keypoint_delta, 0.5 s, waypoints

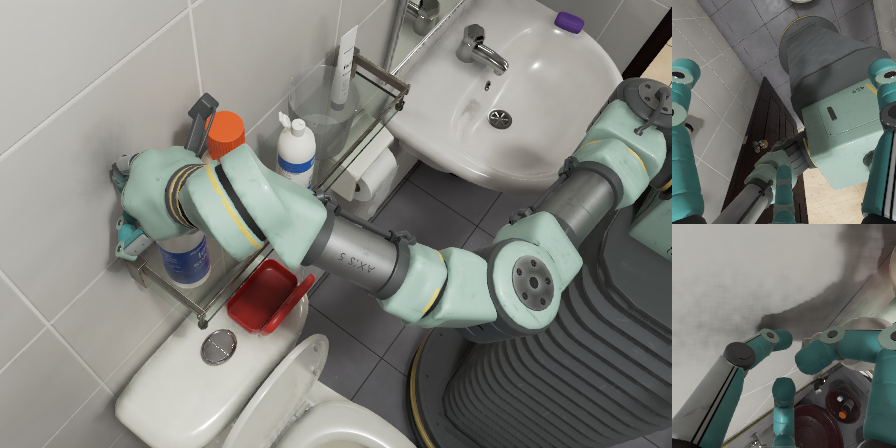R -166 630 362, -57 70 43, 56 72 -42, 9, tips 0 0 146, 16 9 109, -17 10 108. L 552 450 114, 0 100 0, -81 0 59, 142, tips 0 82 147, 71 -41 147, -71 -41 147. Camera 1955, 9 88 46, 100 -10 0

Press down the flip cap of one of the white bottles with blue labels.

R524515499499500499499501499t500500500i500500500m500500500 L500500500500500500500500500
